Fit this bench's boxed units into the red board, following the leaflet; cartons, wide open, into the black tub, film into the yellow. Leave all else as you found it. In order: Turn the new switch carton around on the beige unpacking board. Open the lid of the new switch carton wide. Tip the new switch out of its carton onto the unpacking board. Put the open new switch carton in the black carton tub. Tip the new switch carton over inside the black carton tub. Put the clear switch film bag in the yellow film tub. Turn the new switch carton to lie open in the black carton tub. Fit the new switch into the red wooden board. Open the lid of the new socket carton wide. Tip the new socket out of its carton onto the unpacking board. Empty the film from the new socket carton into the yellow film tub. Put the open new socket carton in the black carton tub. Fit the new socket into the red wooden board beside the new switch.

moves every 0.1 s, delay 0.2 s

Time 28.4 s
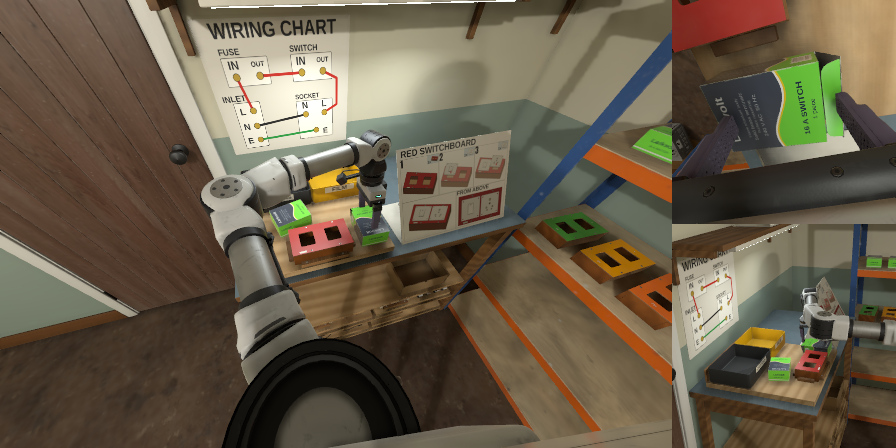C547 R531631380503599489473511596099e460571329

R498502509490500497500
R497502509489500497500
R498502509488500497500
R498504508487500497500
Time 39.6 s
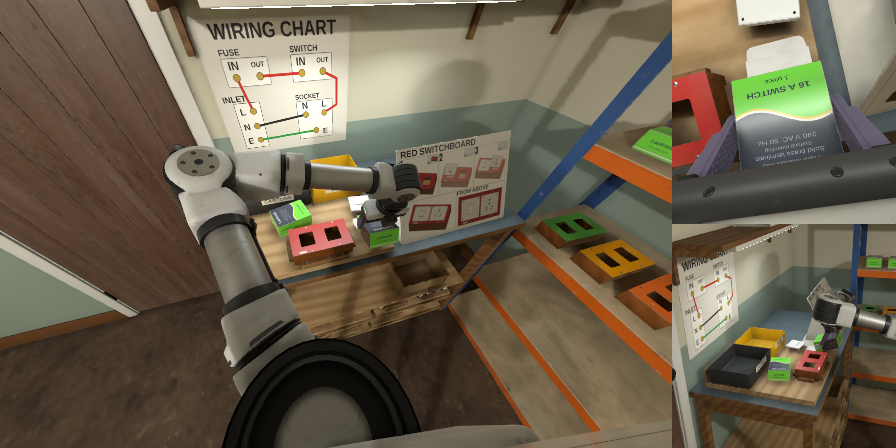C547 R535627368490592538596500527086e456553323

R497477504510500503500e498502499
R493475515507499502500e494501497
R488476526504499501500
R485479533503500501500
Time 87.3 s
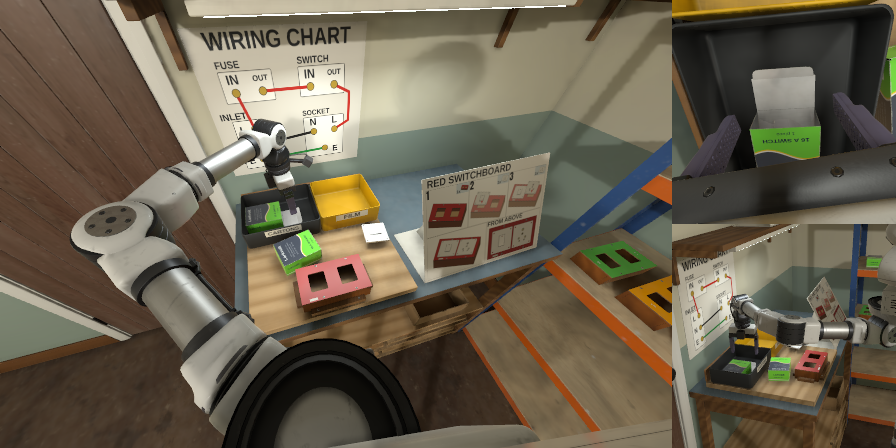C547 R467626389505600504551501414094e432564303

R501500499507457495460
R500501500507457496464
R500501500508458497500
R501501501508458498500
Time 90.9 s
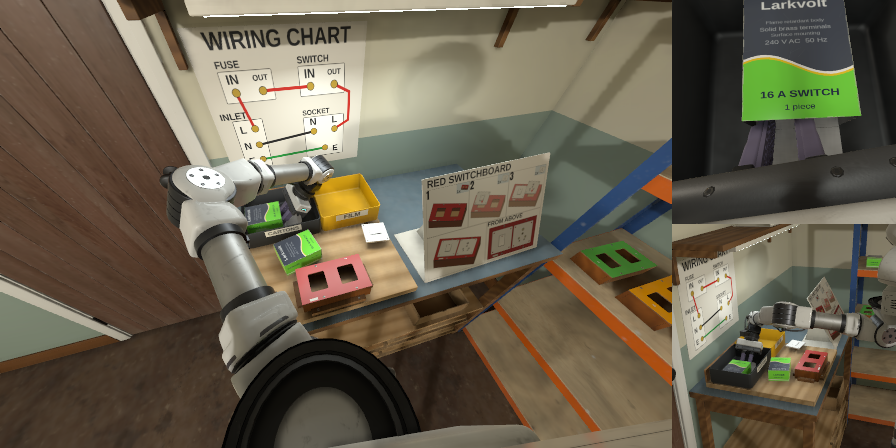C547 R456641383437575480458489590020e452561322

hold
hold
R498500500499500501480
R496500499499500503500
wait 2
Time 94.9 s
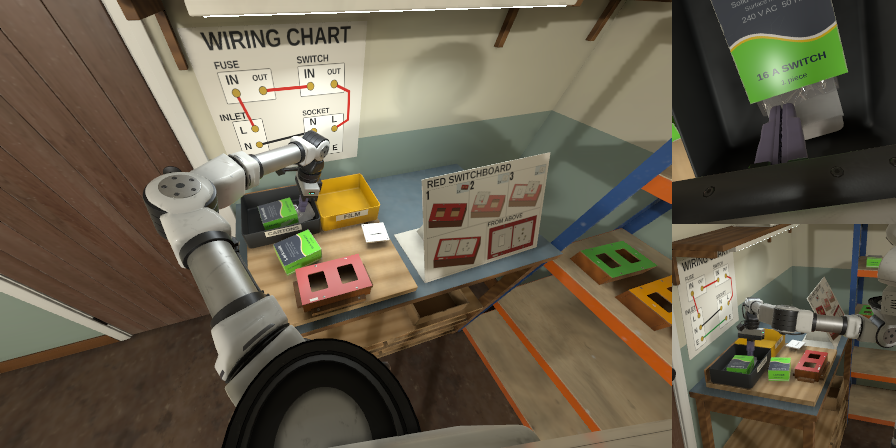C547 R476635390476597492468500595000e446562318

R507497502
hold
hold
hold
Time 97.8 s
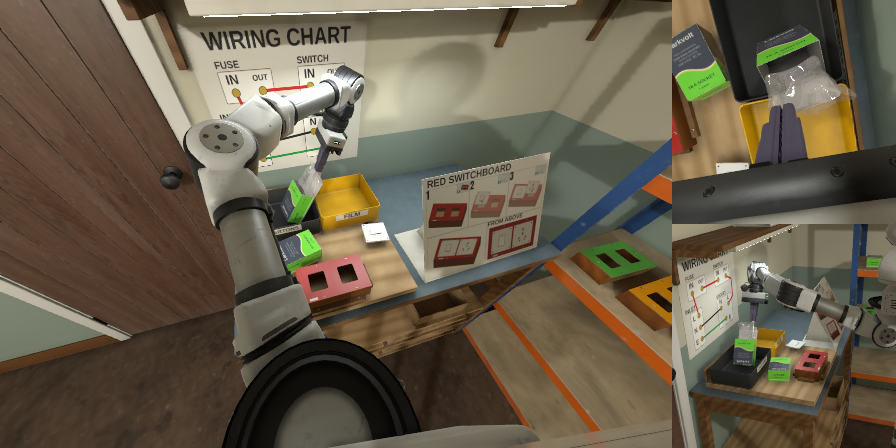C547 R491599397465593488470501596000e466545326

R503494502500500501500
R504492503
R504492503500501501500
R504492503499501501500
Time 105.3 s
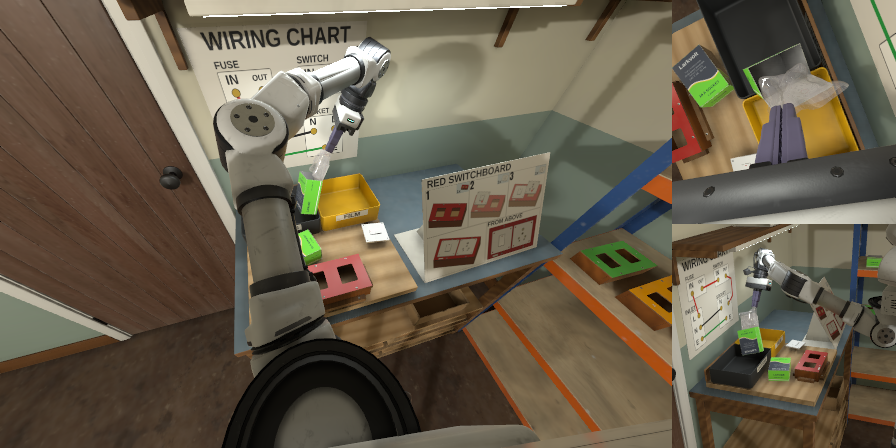C547 R498585401457590494488501599000e475539328

R484499495500498499500
R483499494
R480499493500499499500
R479499493500499499500
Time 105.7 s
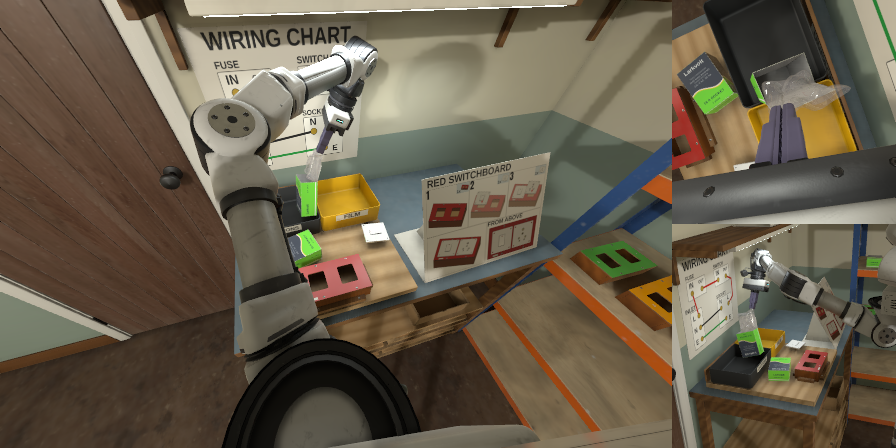C547 R492585399459591493486501599000e471539326

R477500493
R476500493500499499500e481501490
R475500493
R475500493500499499500
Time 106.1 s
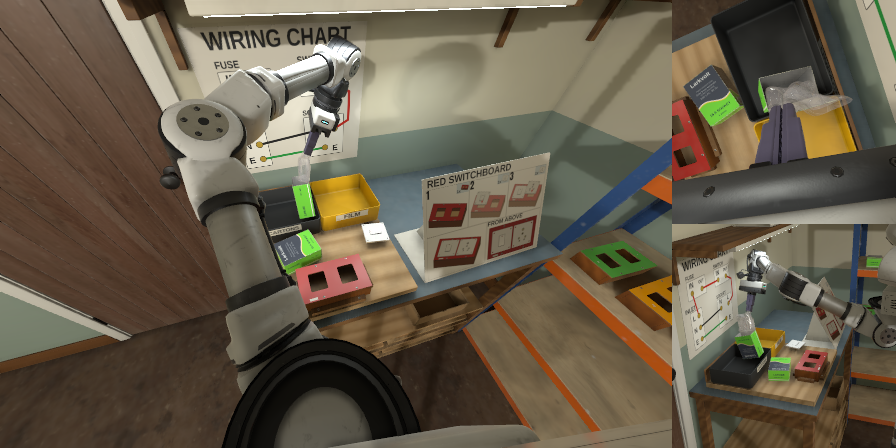C547 R483584396460591493485501599000e465538321

R476500493500498499500
R476500493
R475500493500499499500
R475500493
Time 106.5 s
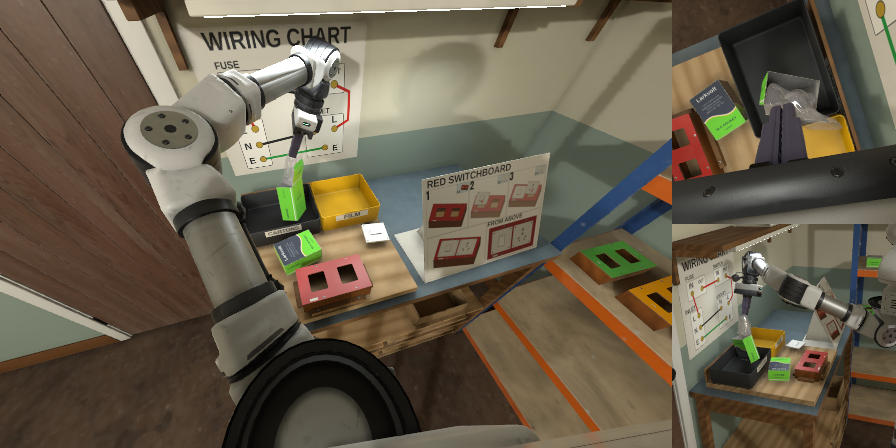C547 R473585393462592492482501598000e457538317

R475500492500499499500
R476500493500499499500
R477500493
R478500494500499499500
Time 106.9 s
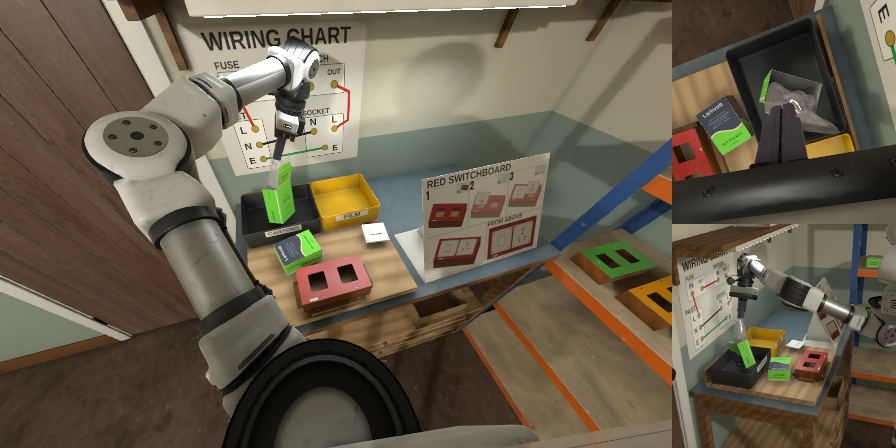C547 R462585389463593492481501598000e450537310

R480500494
R483501495
R484502495
R486502496
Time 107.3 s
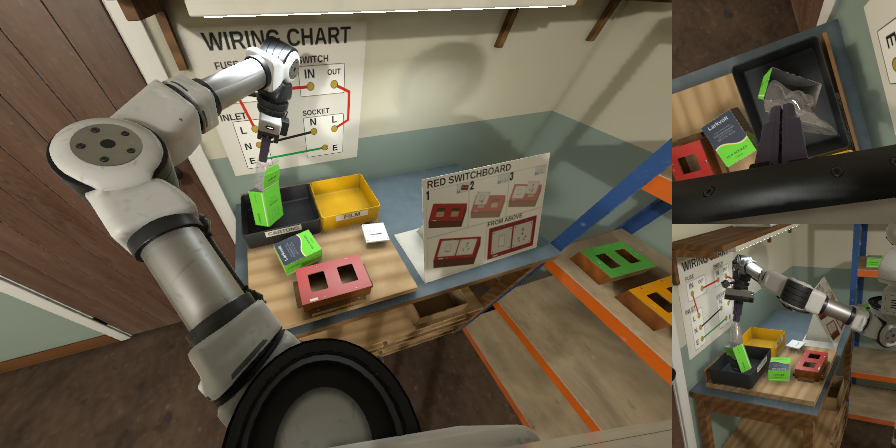C547 R454585387464593492480501598000e447537307

R486501496
R487501496
R486501496
R487502496
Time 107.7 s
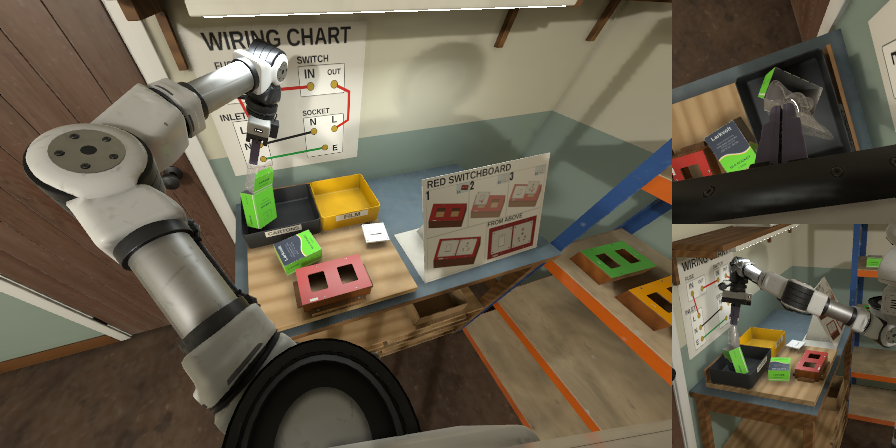C547 R449585385464593492480501598000e444537304

R492501498
hold
hold
R500500500
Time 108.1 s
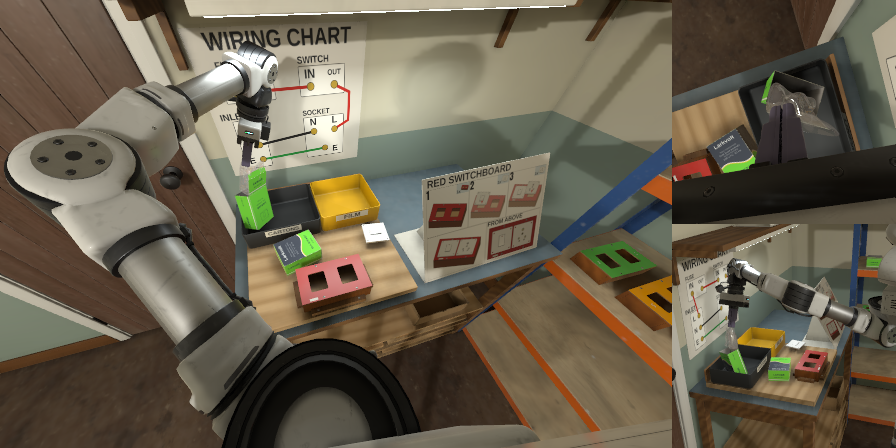C547 R444586384464593492480501598000e442538302

hold
hold
hold
hold
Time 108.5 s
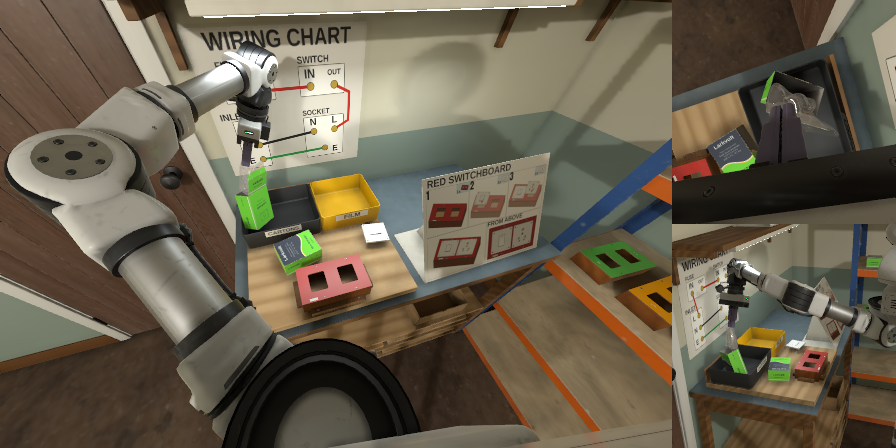C547 R444586384464593492480501598000e442538302

R499500500501493500500
R498500500501487499500
R498501500501484498500
R498501500500484498500
R498501500500484499500
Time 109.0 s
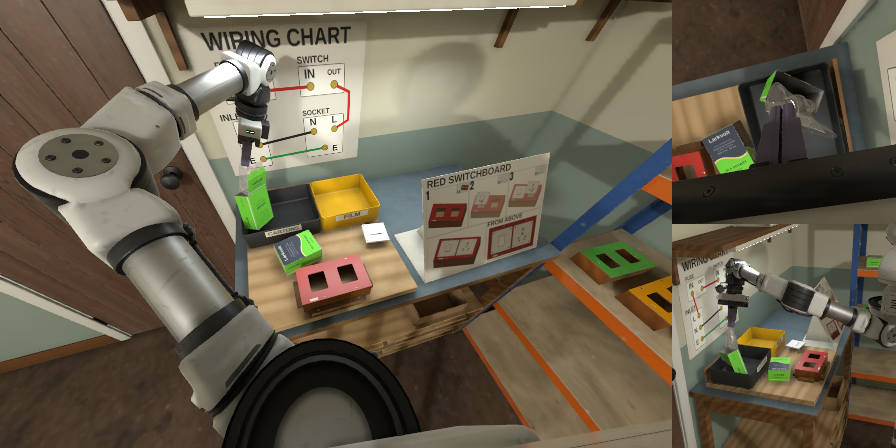C547 R444586384466593489469500595000e442538303

R498501500500484499500
R498502500501485499500
R499503500501488499500
R500507500500493500500
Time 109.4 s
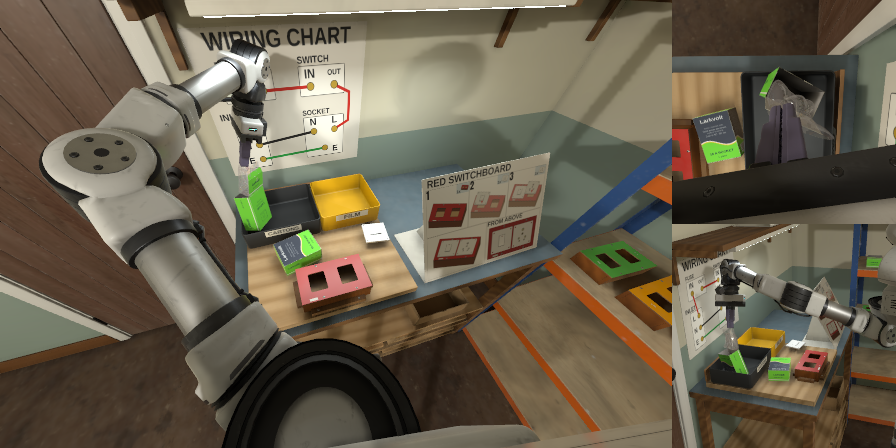C547 R443586384471594482448501585000e444539306

R502511500500497500500
R504514500
R505514501
R511513502500502500500
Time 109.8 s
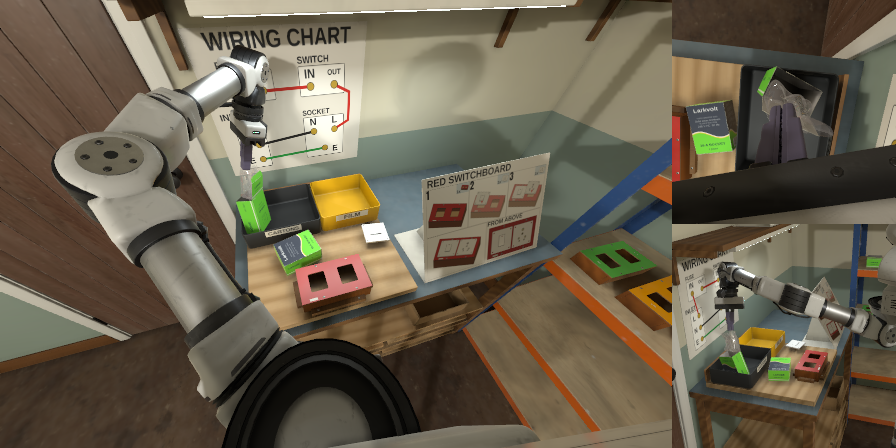C547 R443590384473594480441501580000e444541307

R520512504500505500500
R527511505500507500500
R531510506500507500500
R532510506500507500500
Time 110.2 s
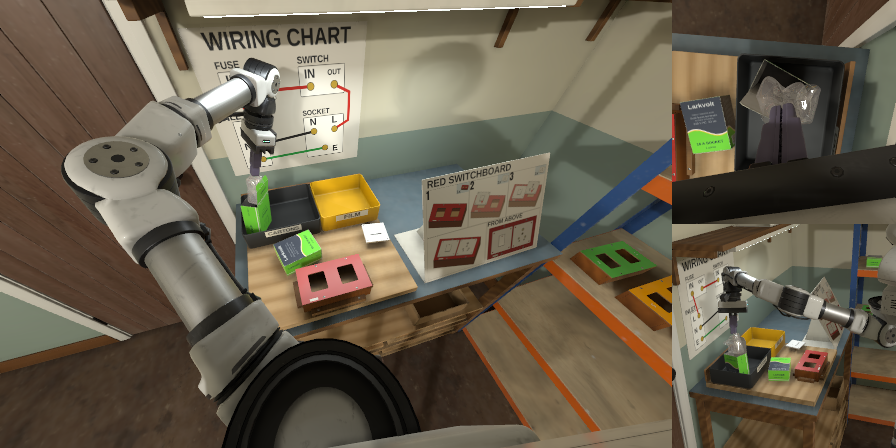C547 R451596385472594481445500584000e445543309

R531509506500507500500
R530508506500506499500
R528506505500505499500
R525506504500505500500
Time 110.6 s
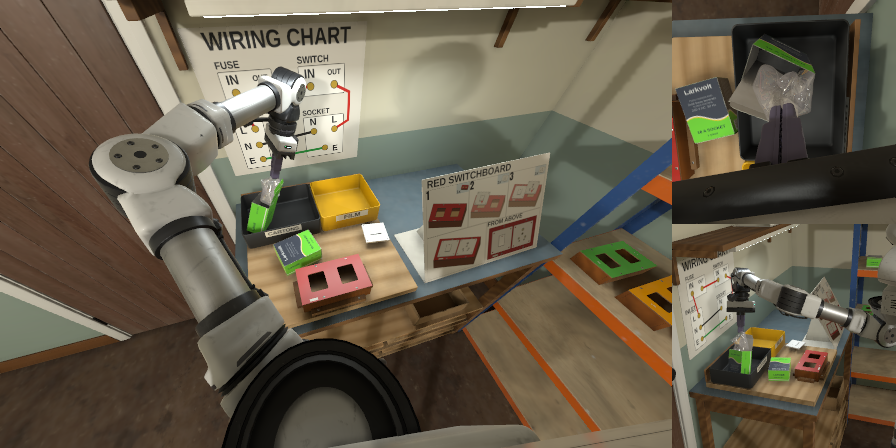C547 R462599387470594484453500588000e447544312

R521507504500505500500e506506508
R515510503500504500500
R509513501500503500500
R505515500500503500500
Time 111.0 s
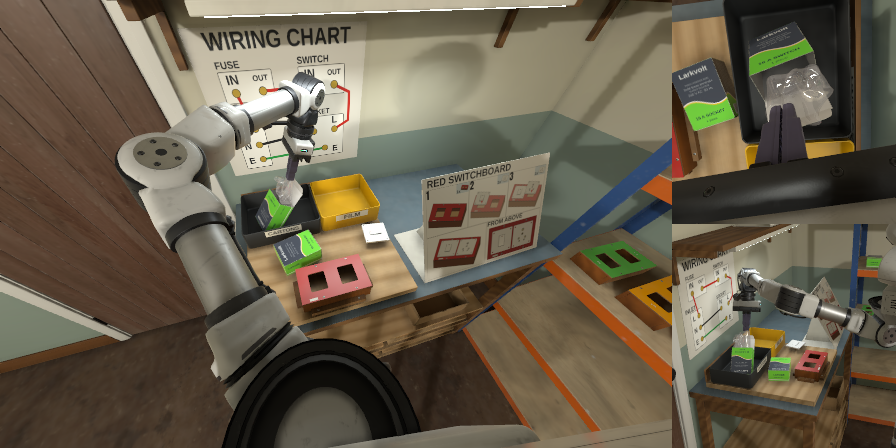C547 R472602389470594486459501591000e451545316

R504514500500504500500
R502509500
hold
hold
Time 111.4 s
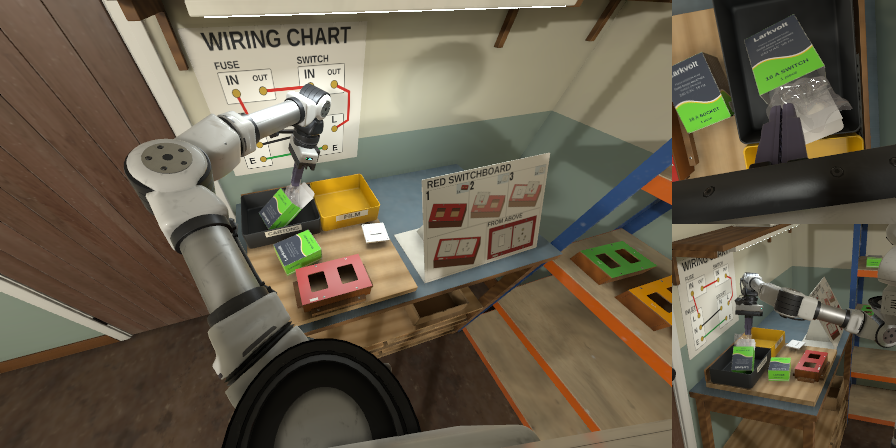C547 R474608389469594487464501593000e451548317

R500500500
hold
R501502500500500499500
R502509500501502497500
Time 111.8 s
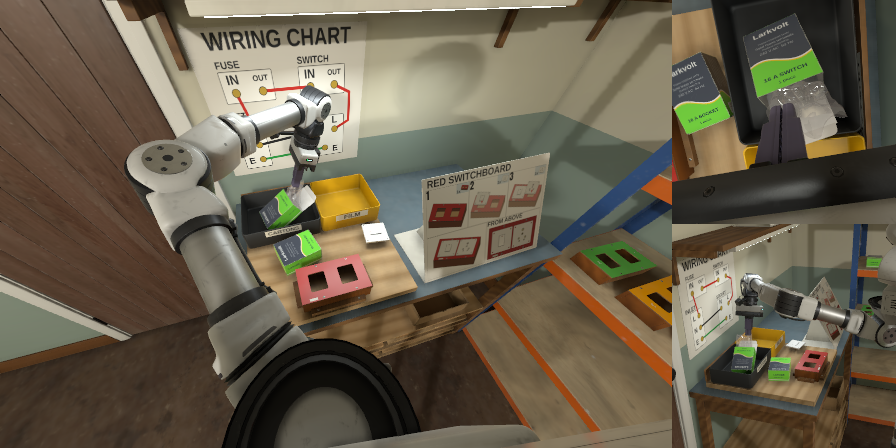C547 R474608389469594487464501593000e450548317

R504516500502505495500
R504519501502506494500
R504518501502505494500
R503518500502503494500
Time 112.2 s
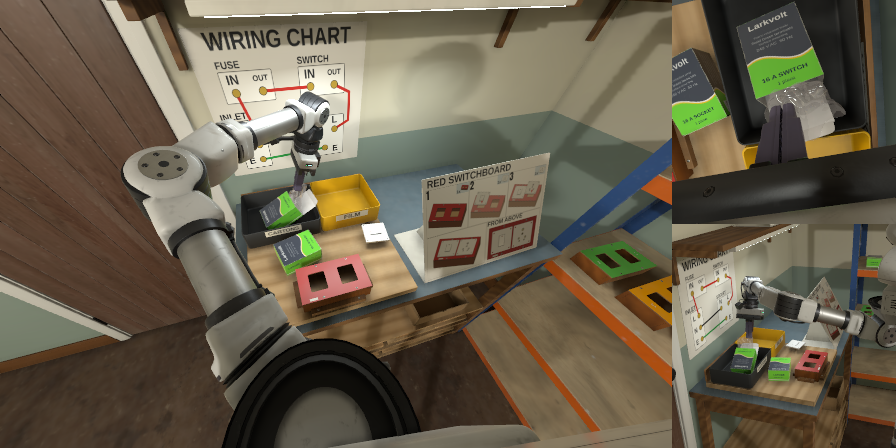C547 R475612389473596490468501595000e449550316

R501518499502502495500
R499518499501501495500
R498518499501500496500
R496515499501500497500
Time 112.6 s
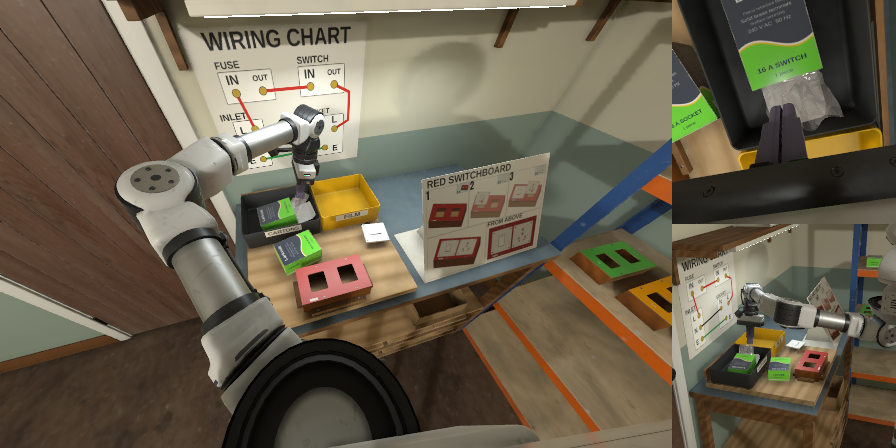C547 R476620389480598494472500596000e445555315

R494512498501500498500
R492507497
R490504497
R489502497
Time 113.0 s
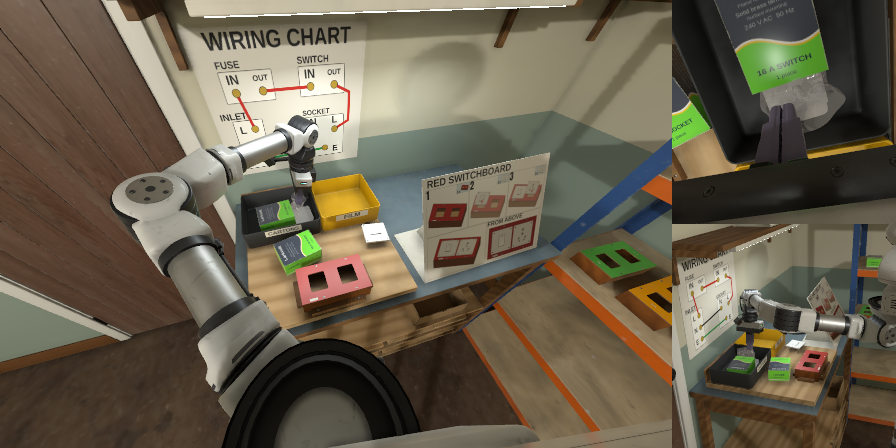C547 R474625389484599495472500596000e442558313

R489502497
R489503497
R489503497
R490504497
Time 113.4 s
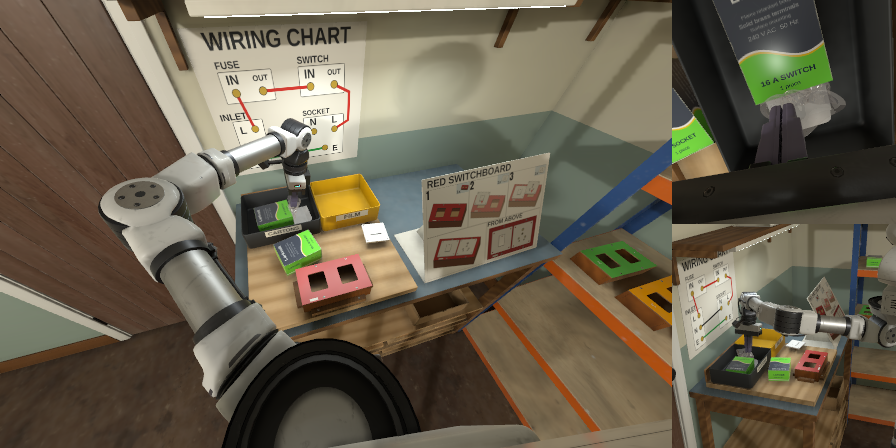C547 R470626387484599495472500596000e439559311

R492506497
R494508498
R495510498
R496511499
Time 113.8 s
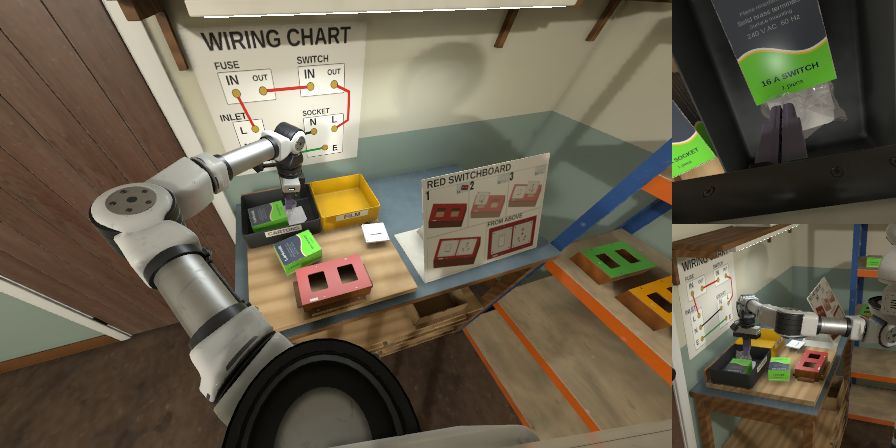C547 R466628386484599495472500596000e437560308

R496510499
R496509499
R495509499
R494508498
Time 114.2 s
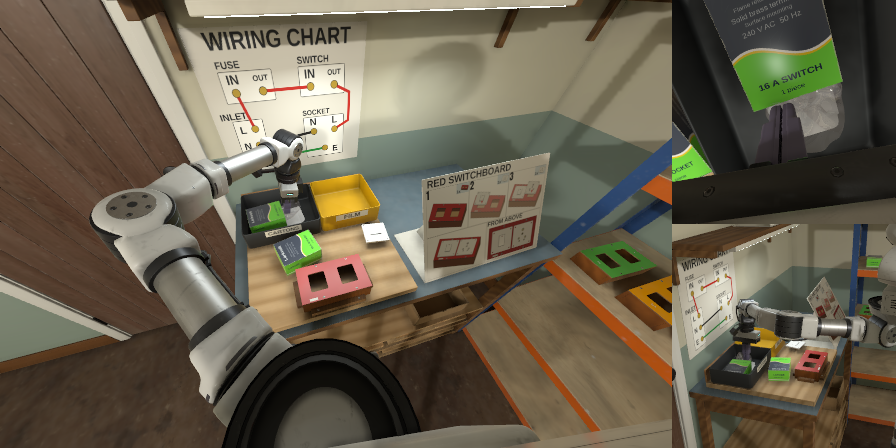C547 R464633386484599495472500596000e436561308

R496507498
R501504499500500499500
R508502500
R514500501500500498500
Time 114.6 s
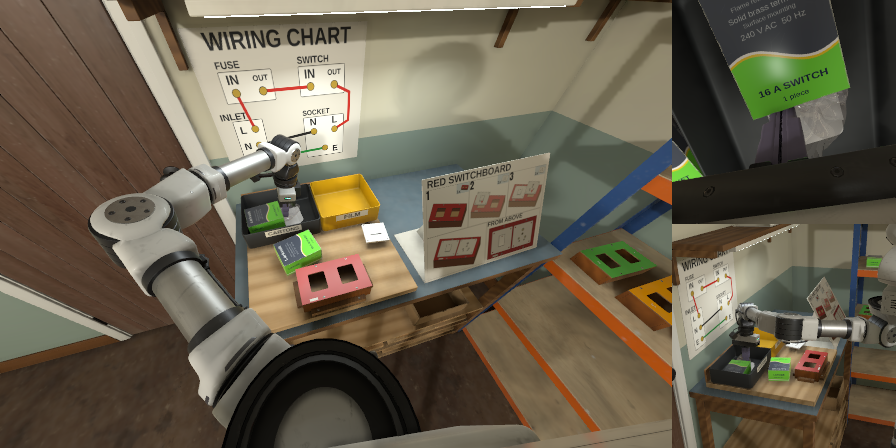C547 R463636385484599495472501596000e435563307

R518499501501500498500
R518498502501500498500
R517497502
R516497502500500498500
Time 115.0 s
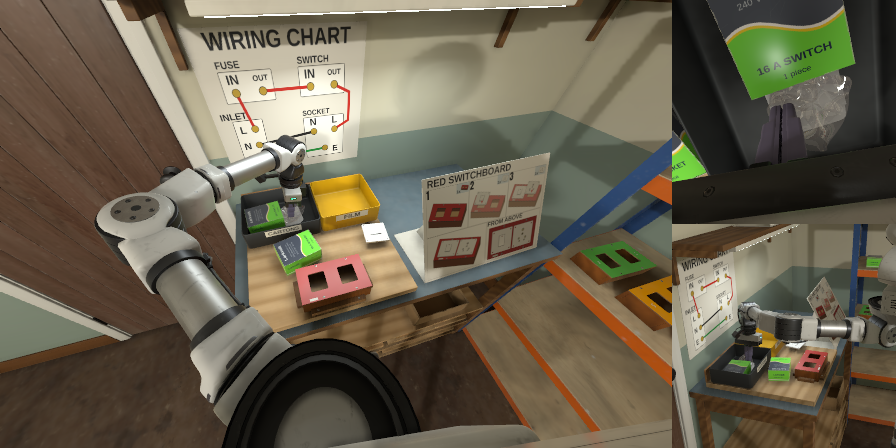C547 R468636385487599496472500596000e436564308

R515497502
R514497502501500498500
R514497502501500498500
R514497502501500498500
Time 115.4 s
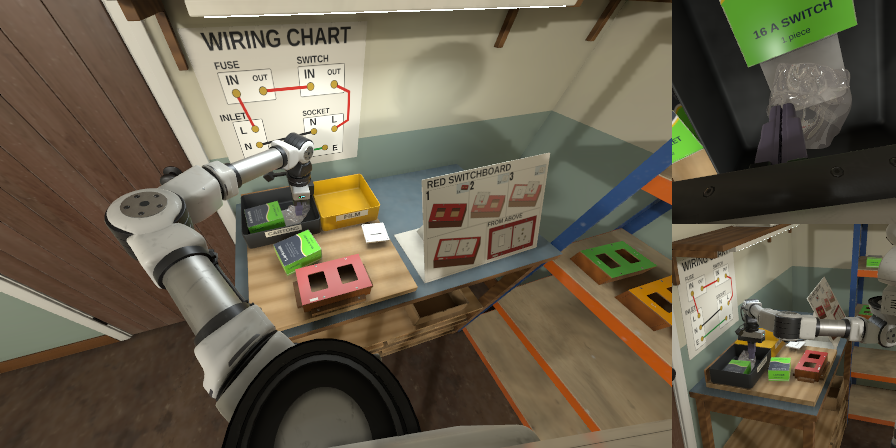C547 R475635386489599496472501596000e438563310

R514497503500500498500
R514497503500500498500
R512498502
R507499501
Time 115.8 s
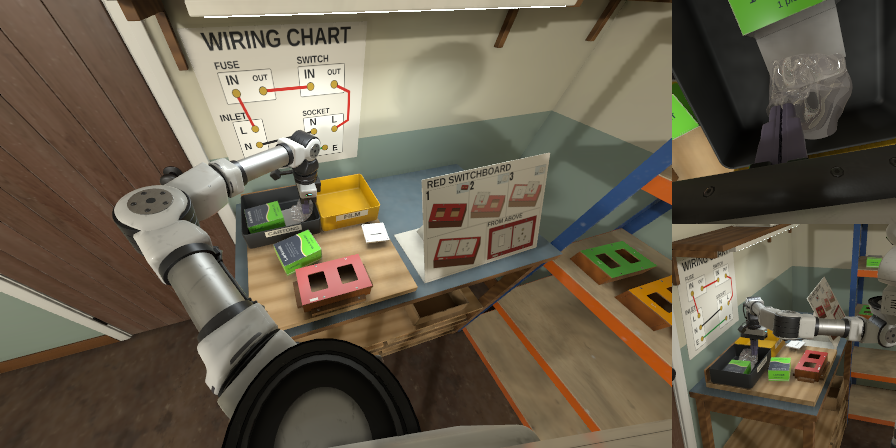C547 R481633387492600497472501596000e440563313

hold
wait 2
R500494501500500501500e501500501
R500489501500500502500
R500486501499500503500
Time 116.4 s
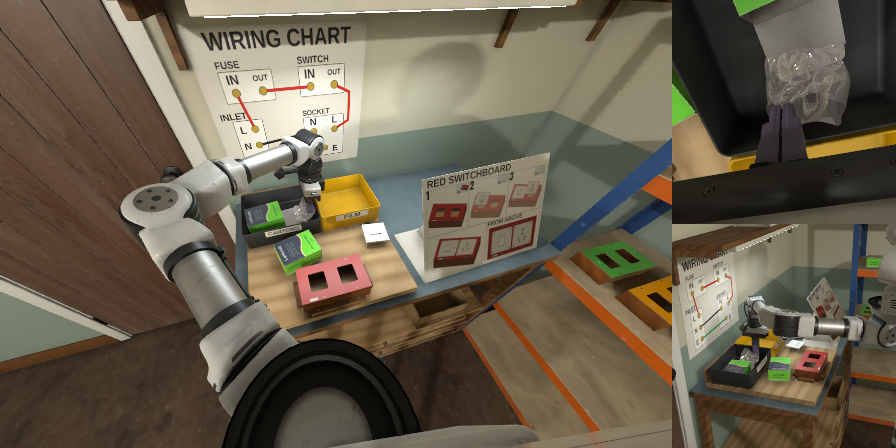C547 R483633388492600497472501596000e441563313

R500486501499500503500
R500485502499501504500
R500485502499501504500
R500483502498502505500
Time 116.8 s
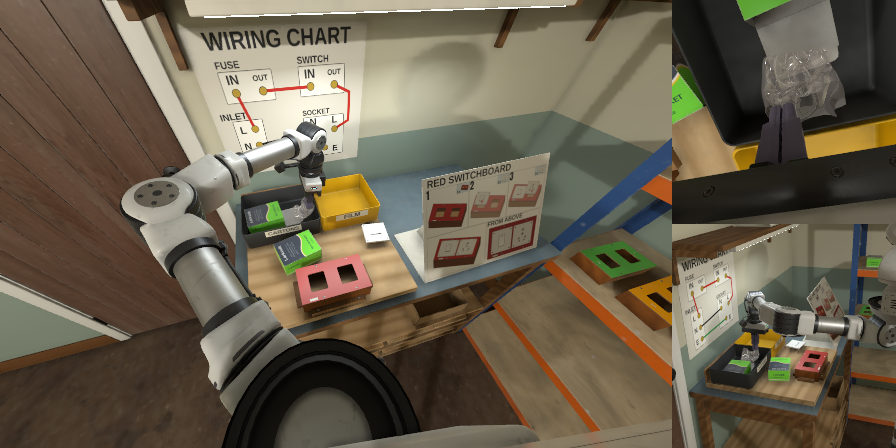C547 R483628388489599496472500596000e442561314

R501481503498503505500
R502477504498504506500
R503475503498505507500
R504473503499506508500
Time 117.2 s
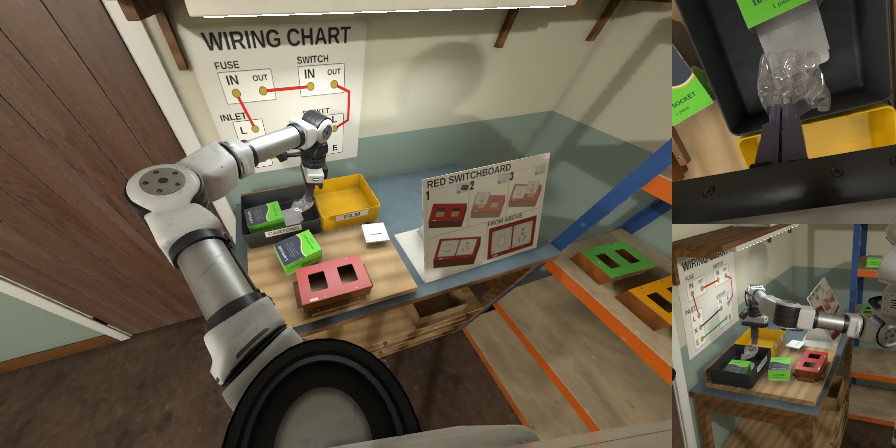C547 R483621389482598494474501597000e446556316

R503473504499507509500
R503472505499507509500
R503474504499507508500
R502484503499504505500
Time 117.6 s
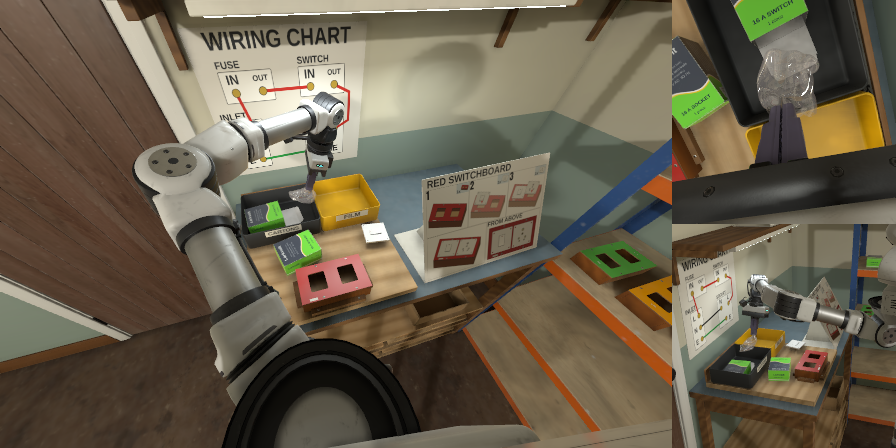C547 R484610391471596494482500598000e452549319

R501494501
hold
hold
hold
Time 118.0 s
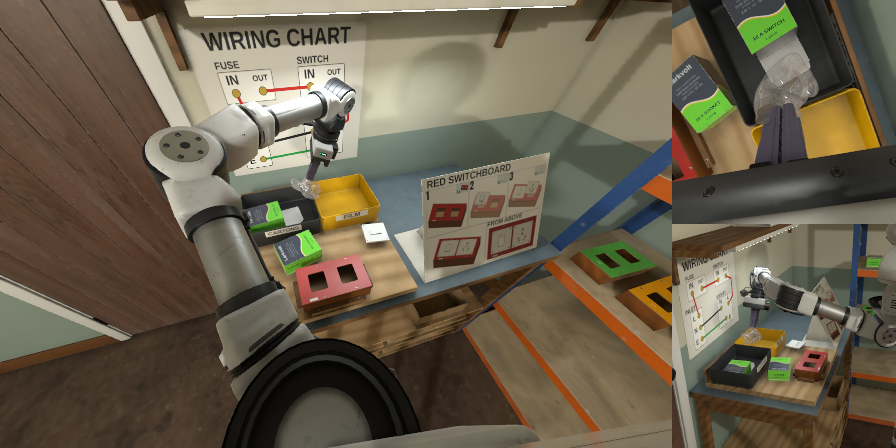C547 R485603392463593495489501599000e456545320

hold
hold
hold
hold
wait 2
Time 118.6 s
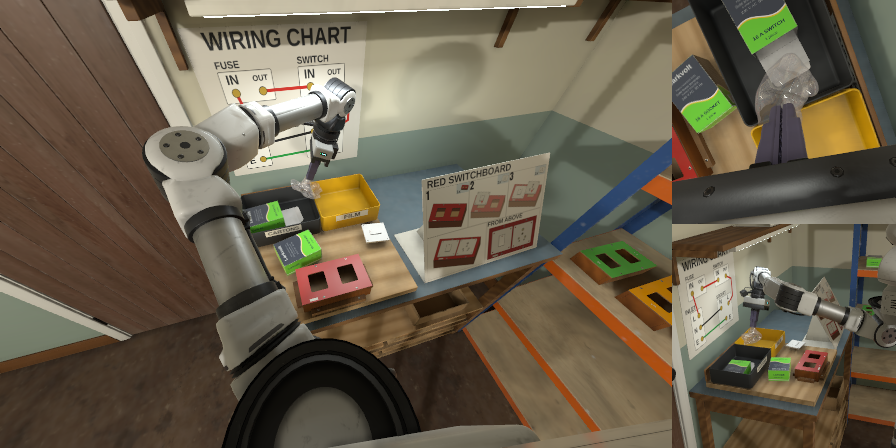C547 R485603392463593495488501599000e456545320

hold
hold
hold
R502500501500502500500
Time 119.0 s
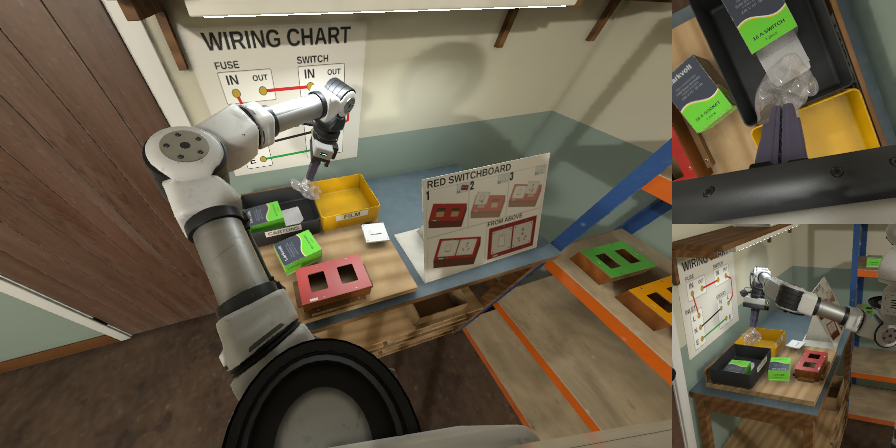C547 R485603392463593495488501599000e456545320

R513502504500512501500
R527505508500523502500
R536506510500530502500
R536506510501531502500
R535506510501530502500
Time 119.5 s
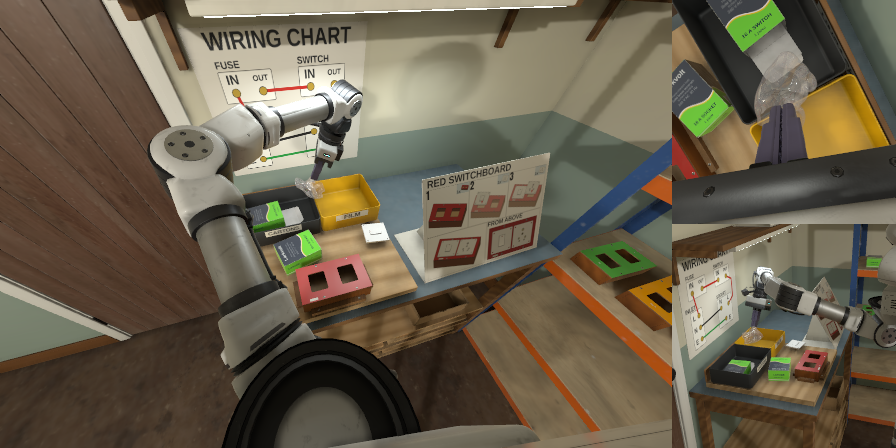C547 R490604394462593501504501600000e458545321

R535507510501529502500
R533509509501527501500
R528512507501524501500
R521516506501519501500
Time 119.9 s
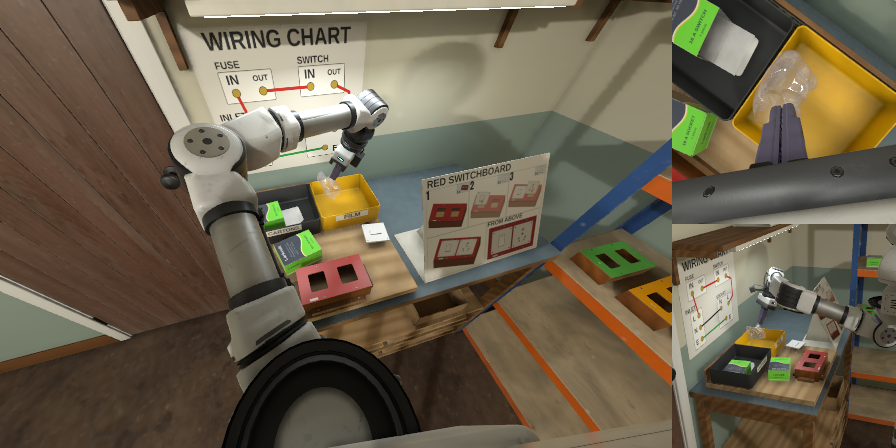C547 R505606398464591518546501589000e462546324

R517519504500515500500
R513523503500511500500
R509525502500509500500
R506526502500508500500
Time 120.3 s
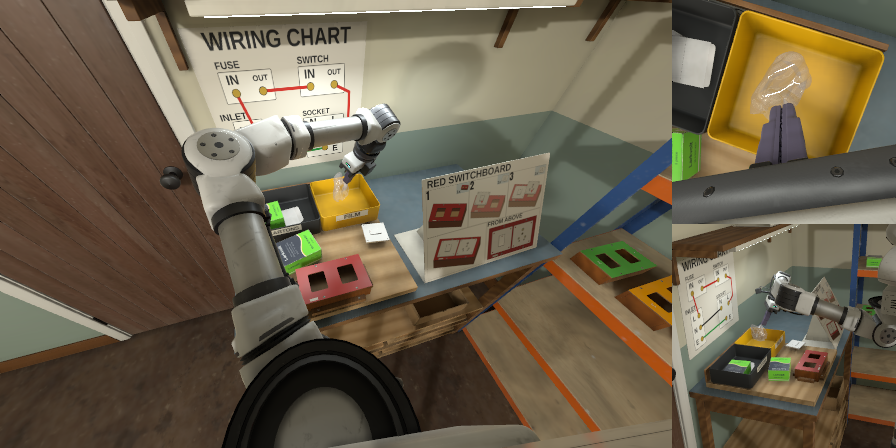C547 R514613401469591528569501572000e464549326

R504527501500507500500
R504527501500506500500
R504526500501505500500
R503516500
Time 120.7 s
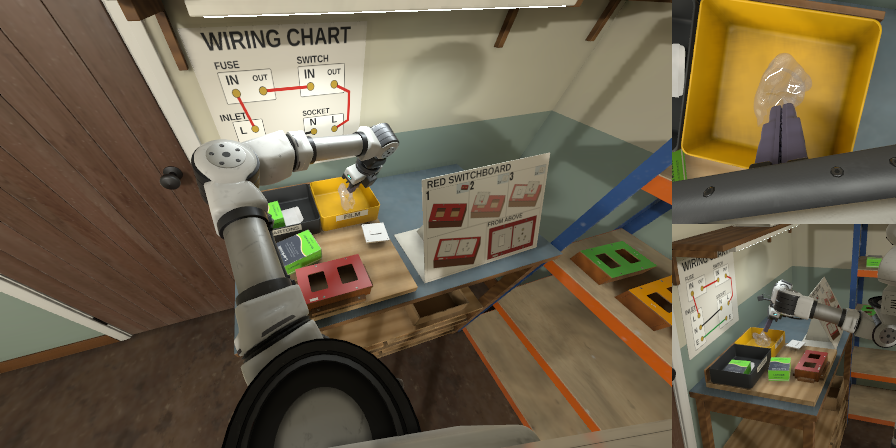C547 R517623401473591531577501563000e464554328

R501506500500501499500
hold
hold
hold
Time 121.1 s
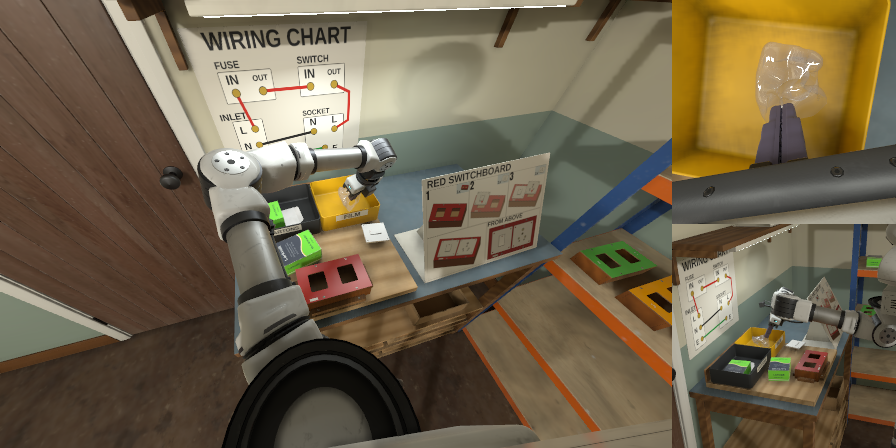C547 R519630401475591533580501560000e463558329

R500500500500500500540
R500500500500500500540
R500500500500500500540
R500500500500500500540
